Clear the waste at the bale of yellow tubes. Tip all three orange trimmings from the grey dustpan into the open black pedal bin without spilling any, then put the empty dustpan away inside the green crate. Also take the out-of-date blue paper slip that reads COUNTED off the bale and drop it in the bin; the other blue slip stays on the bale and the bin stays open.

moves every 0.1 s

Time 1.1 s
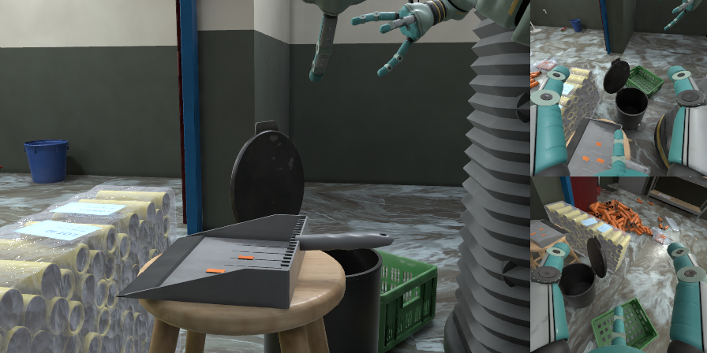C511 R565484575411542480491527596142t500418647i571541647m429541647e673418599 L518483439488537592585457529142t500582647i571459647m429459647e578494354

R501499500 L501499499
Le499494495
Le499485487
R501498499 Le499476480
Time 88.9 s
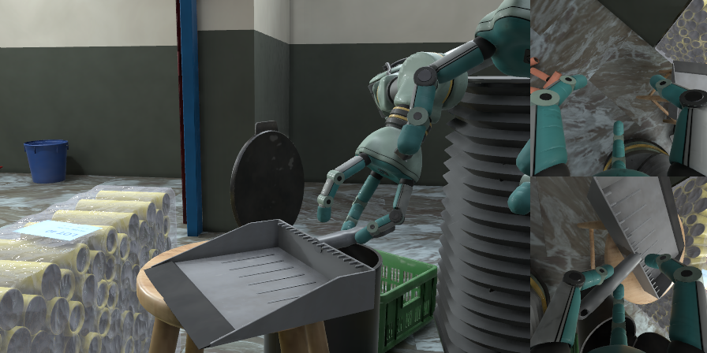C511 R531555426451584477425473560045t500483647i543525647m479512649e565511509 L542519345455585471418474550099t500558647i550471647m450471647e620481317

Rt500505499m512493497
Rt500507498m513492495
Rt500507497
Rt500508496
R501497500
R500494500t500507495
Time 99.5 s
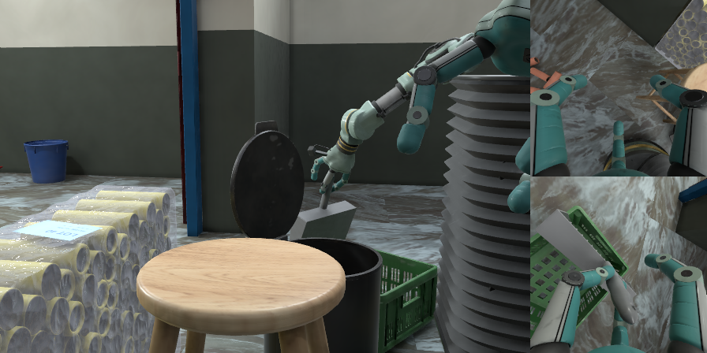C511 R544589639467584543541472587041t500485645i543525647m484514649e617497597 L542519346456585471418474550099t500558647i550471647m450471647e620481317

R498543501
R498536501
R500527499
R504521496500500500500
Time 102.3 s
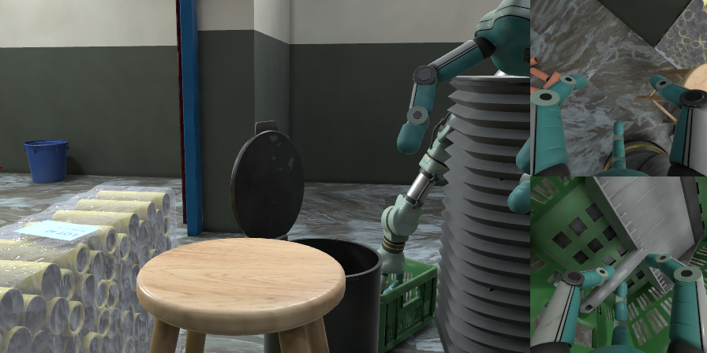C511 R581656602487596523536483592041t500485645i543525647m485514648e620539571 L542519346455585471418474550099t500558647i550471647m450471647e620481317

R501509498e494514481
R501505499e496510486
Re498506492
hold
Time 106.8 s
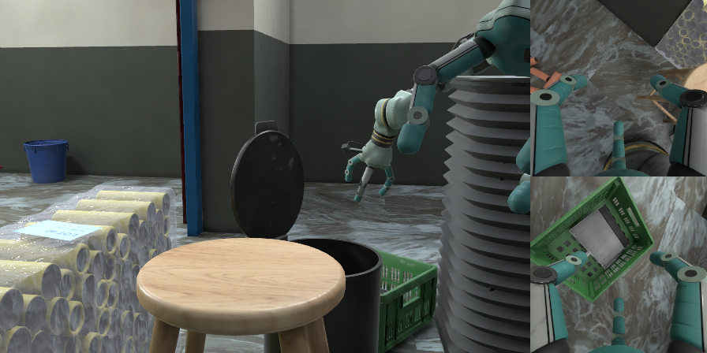C511 R568580615477591534538477589099t500442647i550529647m450529647e641488604 L542519346455585471418474550099t500558647i550471647m450471647e620481317

R493464508503500503500
R495474506
hold
R499494501
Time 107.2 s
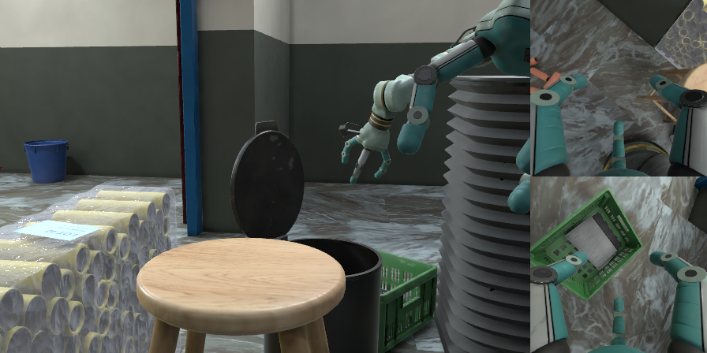C511 R566570617474590536539476589099t500442647i550529647m450529647e643485605 L542519346455585471418474550099t500558647i550471647m450471647e620481317

hold
hold
hold
hold
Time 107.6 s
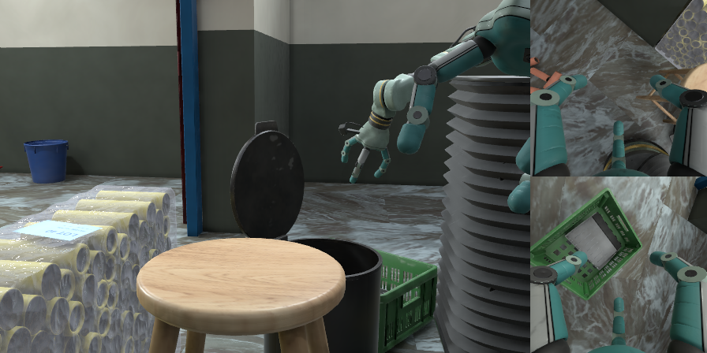C511 R566570617474590536539475589099t500442647i550529647m450529647e643485605 L542519346455585471418474550099t500558647i550471647m450471647e620481317

hold
hold
R501498500
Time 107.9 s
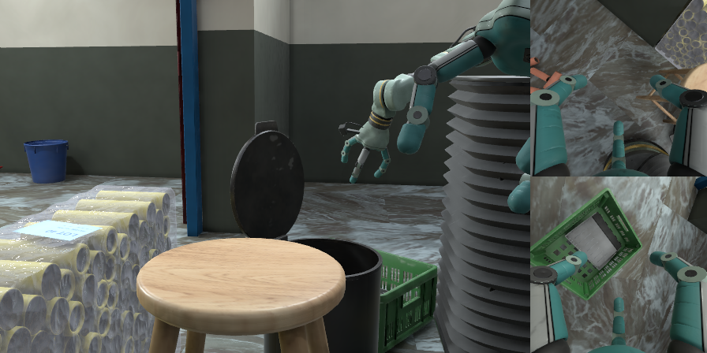C511 R566570617474590536539475589099t500442647i550529647m450529647e643485605 L542519346455585471418474550099t500558647i550471647m450471647e620481317

done
